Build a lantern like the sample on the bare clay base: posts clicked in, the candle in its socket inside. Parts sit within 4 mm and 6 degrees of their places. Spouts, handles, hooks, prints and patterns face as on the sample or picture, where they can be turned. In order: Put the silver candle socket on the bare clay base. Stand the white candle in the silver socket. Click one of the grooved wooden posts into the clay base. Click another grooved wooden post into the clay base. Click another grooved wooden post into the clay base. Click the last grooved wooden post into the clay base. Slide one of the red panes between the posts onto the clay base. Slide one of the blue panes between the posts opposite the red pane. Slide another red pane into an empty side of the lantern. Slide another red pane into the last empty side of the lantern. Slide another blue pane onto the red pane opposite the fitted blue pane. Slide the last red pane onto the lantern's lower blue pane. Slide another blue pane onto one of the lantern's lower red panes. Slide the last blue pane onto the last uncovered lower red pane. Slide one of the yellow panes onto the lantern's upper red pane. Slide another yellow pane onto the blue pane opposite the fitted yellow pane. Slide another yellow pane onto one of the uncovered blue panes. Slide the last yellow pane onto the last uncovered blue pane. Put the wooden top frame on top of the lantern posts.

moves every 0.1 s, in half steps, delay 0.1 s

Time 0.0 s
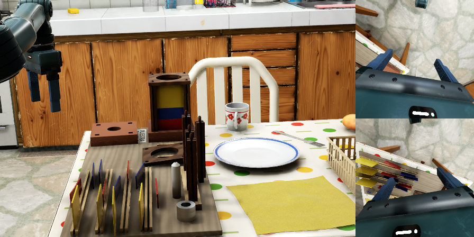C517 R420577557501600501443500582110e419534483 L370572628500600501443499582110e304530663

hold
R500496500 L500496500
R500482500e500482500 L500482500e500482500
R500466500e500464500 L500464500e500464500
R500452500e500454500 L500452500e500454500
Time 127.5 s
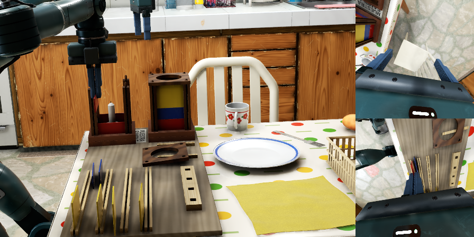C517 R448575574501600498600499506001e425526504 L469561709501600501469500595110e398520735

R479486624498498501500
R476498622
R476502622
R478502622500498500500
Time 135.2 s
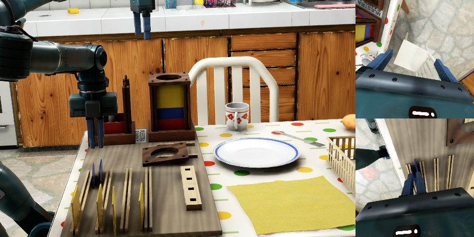C517 R448608565501600500600499507009e419538497 L469561709501600500469500595110e398520735

R502518499499500498500
R501506502
hold
hold
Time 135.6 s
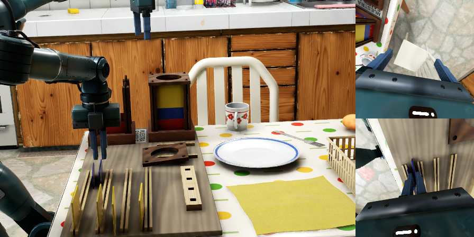C517 R449613564501600500600499507009e420539498 L469561709501600501469500595110e398521735

R500500500
hold
R500502500
R501506502500504500500
R502510501
R502510501
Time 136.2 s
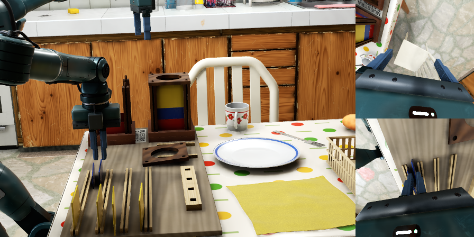C517 R449614565501600500600499505009e420539498 L469561709501600501469500595110e398521735

R500510500
R498510501
R500510500
R500510500
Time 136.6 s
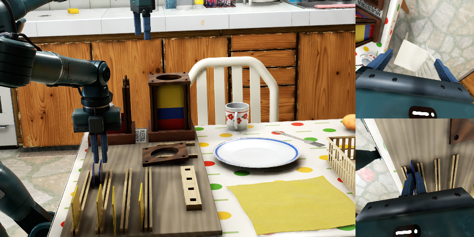C517 R449616565501600500600499505009e420540498 L469561709501600501469500595110e398521735

R500510500
R500510500
R500510500
R500510500
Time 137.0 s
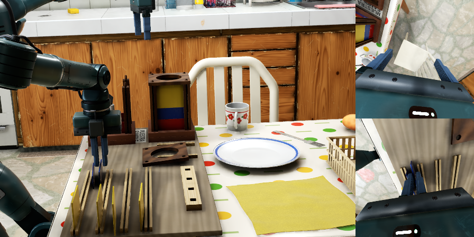C517 R449618565501600500600499505009e420541499 L469561709501600501469500595110e398521735

hold
R500504500
hold
R500500500
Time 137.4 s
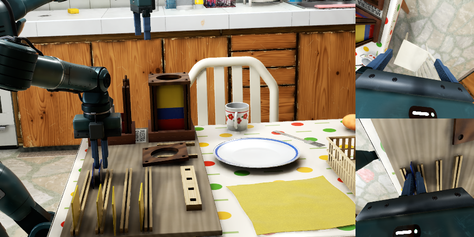C517 R449619565501600500600499505009e421542499 L469561709501600501469500595110e398521735

hold
R498498501500500500503
R496498501500500500503
R496498499500500500488
hold
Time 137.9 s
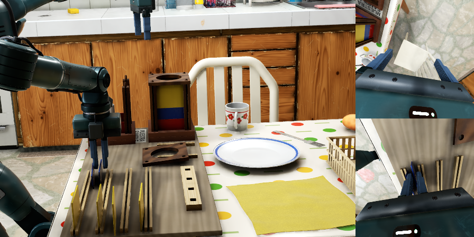C517 R449619565501600500600499505012e420542499 L469561709501600501469500595110e398521735

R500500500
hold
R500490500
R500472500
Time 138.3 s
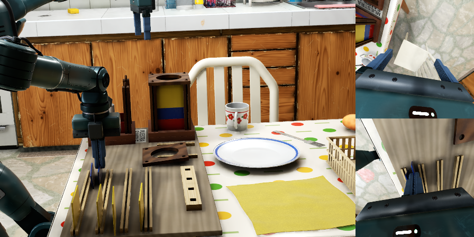C517 R448619565501600500600499505001e420542499 L469561709501600501469500595110e398521735

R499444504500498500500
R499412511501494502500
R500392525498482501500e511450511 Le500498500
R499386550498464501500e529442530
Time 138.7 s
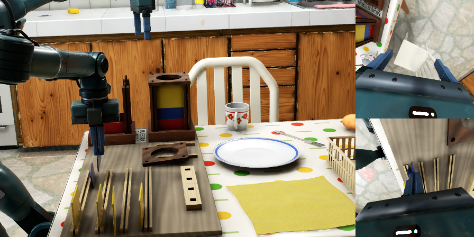C517 R448608566501600500600499507002e420538498 L469561709501600501469500595110e398521735

R499384573498446501500
R498384585498436501500
R497396590498432501500
R495416592498432499500
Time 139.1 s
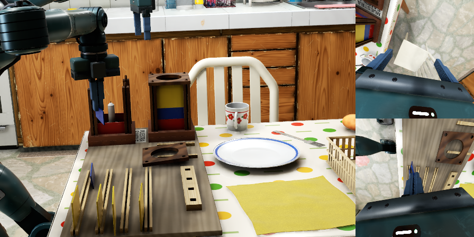C517 R448583580501600499591499541001e428526508 L469561709501600501469500595110e398521735

R497446592499432498500
R497474592499432498500
R497494592500430500500e534490588
R498500594499430498500
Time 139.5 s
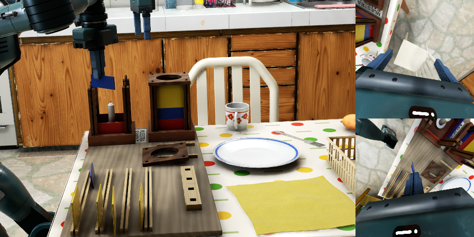C517 R447570599503600499560499580001e437519525 L469561709501600501469500595110e398521735

R497502592499432498500
R497502590501434498500
R498502577501442498500
R498500556501458498500
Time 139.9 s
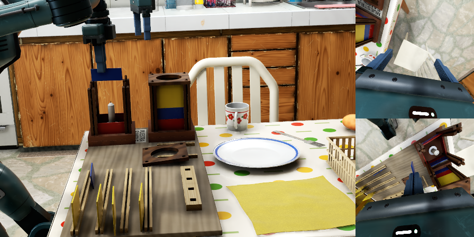C517 R446570619504600500514500599001e442519544 L469561709501600501469500595110e398520735

R499504533501474498500
R500512515
R501516502500498500500
R499512498
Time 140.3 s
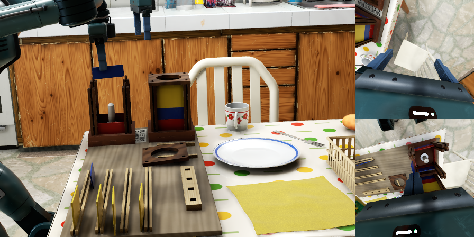C517 R446571627506600501492499600001e443520552 L469561709501600501469500595110e398520735

R499508498
hold
hold
hold
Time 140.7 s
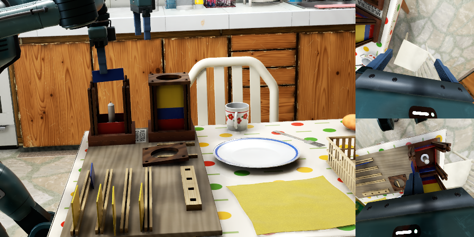C517 R446573627506600501492499600001e443521551 L469561709501600501469500595110e398520735

R498502501
R496506499
R496508499
R498508499
R500510500
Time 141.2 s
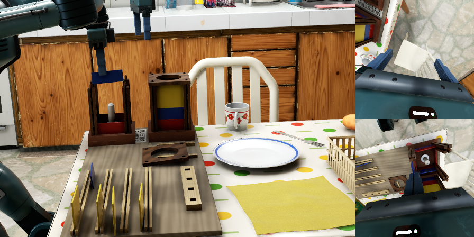C517 R445574627506600501492499600001e443522551 L469561709501600501469500595110e398520735

R500510500
R500510500
R500508500
R500508500
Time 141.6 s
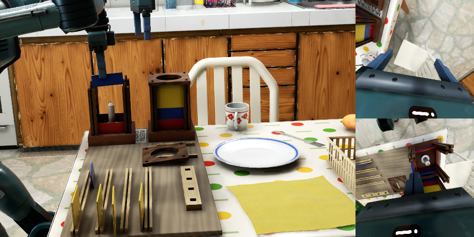C517 R445577627506600501492499600001e443523551 L469561709501600501469500595110e398520735

R500508500
R498508501
R498506499
R498504499501502502500
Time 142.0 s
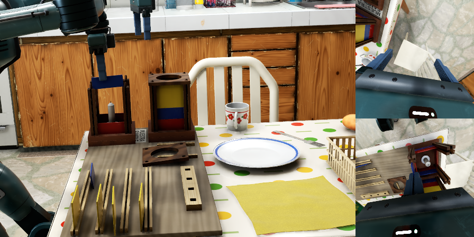C517 R445578627506600501492499600001e443524551 L469561709501600501469500595110e398520735

R498504499500502506500
R500506500498500507500
R500506500500498506500
R502506499499500504500
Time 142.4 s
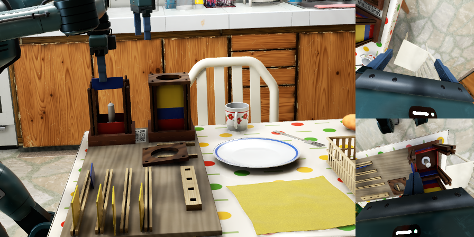C517 R445579627502600501493500600001e443525551 L469561709501600501469500595110e398520735

hold
R500502500
hold
hold
R500514500
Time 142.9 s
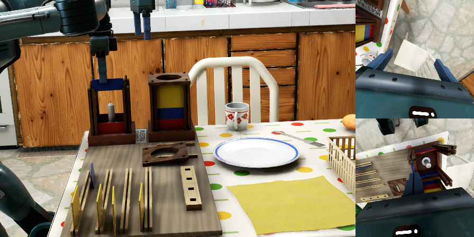C517 R445580627501600501493499600001e443525552 L469561709501600501469500595110e398520735

R500532500
R500554500
R500566500
R499574498
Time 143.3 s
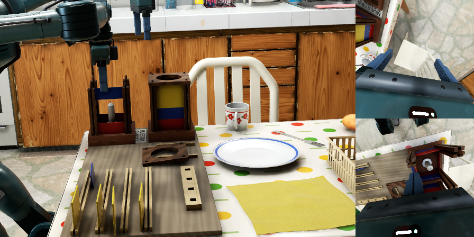C517 R445588627501600500493500600001e444529552 L469561709501600501469500595110e398520735

R501570498
R502558499
R502542499
R499524498
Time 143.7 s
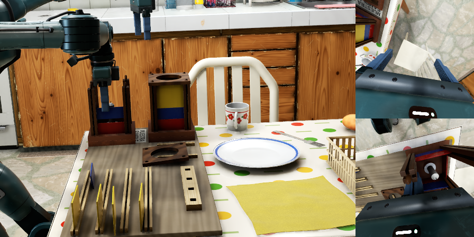C517 R446602627501600500493500600001e444536552 L469561709501600501469500595110e398520735

R499510498
hold
hold
R502502499500500500512
R502498499
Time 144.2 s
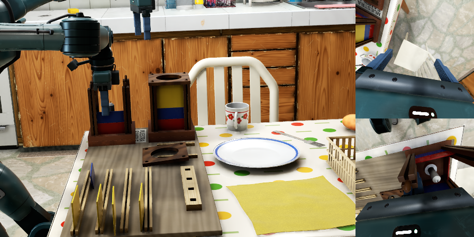C517 R445604627501600501493499600001e444538552 L469561709501600501469500595110e398520735

R502486499
R500472500
R500470492500506500500
R500474475500516500500
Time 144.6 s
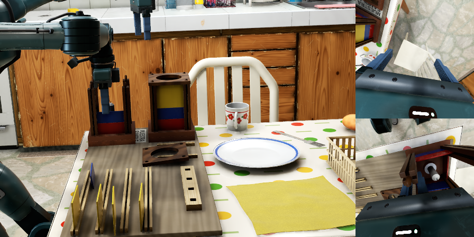C517 R446601627501600501493499600013e444537552 L469561709501600501469500595110e398520735

R500486446500534500500
R499494419500552500500
R498500399500566500500
R500500390500572500500e472490396
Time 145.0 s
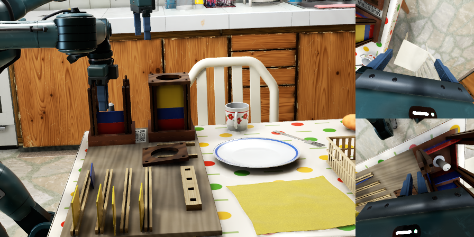C517 R446597616501600501516499599013e443534541 L469561709501600500469500595110e398520735

R499500386500574500500
R499500386500574500500
R497506387499574502500
R499512386499574502500
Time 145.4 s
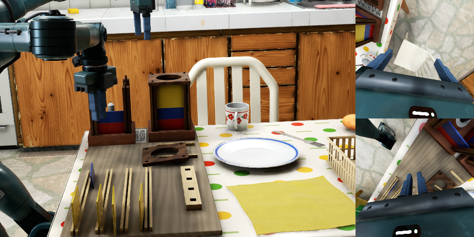C517 R445597592502600501565498576013e435533518 L469561709501600500469500595110e398520735

R499526388500572500500
R500536390500570500500
R499540409498560501500
R499540432498544501500
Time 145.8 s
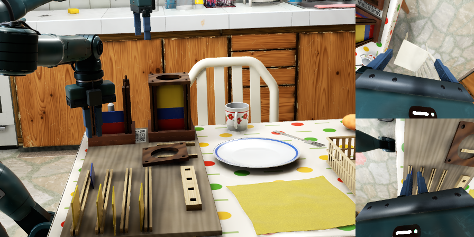C517 R445602568501600501594498533013e420536498 L469561709501600500469500595110e398520735

R500540463498524501500e476510479
R500538485500510500500e495506497
R501528498
R500516500
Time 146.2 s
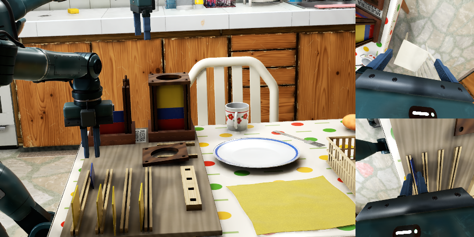C517 R445611559501600500599499511013e414539493 L469561709501600501469500595110e398520735

R500508500
hold
hold
hold
